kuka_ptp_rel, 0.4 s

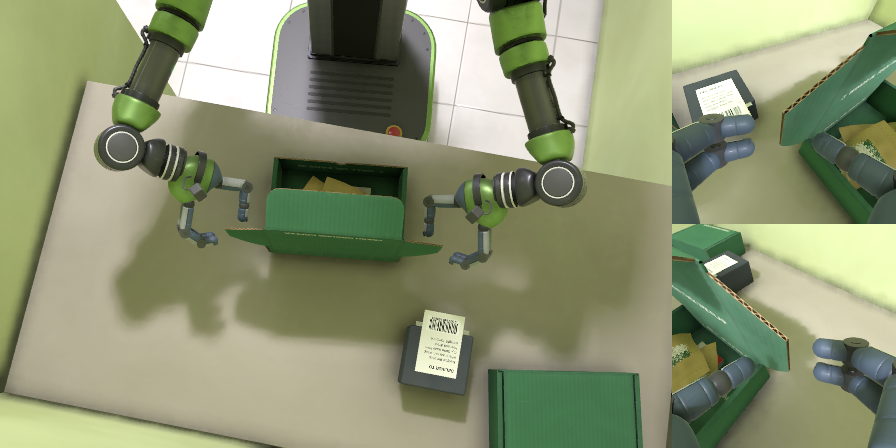R joints 17 8 80 62 -100 15, 589 -175 184, 64 52 -56, 65 -76 3, 47, tips 0 -33 129, 12 32 131, -12 32 131. L joints 19 7 80 62 -101 14, 585 190 183, 65 -51 -56, -64 -77 -3, 47, tips 0 33 129, 12 -32 131, -12 -32 131. Torso joints 767. Base. Camera 777 32 1383, -18 -2 -98, -9 100 0

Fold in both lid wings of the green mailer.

R: PTP_REL {A1 -1.34, A2 -0.29, A3 -0.01, A4 0.11, A5 1.33, A6 0.33}
R: GRIP(34.3)
R: SET_thumb({thumb_x 0.0, thumb_y 7.5, thumb_z 0.7})
R: SET_index({index_x 0.0, index_y -7.5, index_z 0.1})
R: SET_middle({middle_x 0.0, middle_y -7.3, middle_z 0.1})
L: PTP_REL {A1 -1.32, A2 -0.20, A3 -0.09, A4 0.13, A5 1.32, A6 0.33}
L: GRIP(34.3)
L: SET_thumb({thumb_x 0.0, thumb_y -7.8, thumb_z 0.0})
L: SET_index({index_x 0.0, index_y 7.4, index_z -0.3})
L: SET_middle({middle_x 0.0, middle_y 7.4, middle_z 0.1})
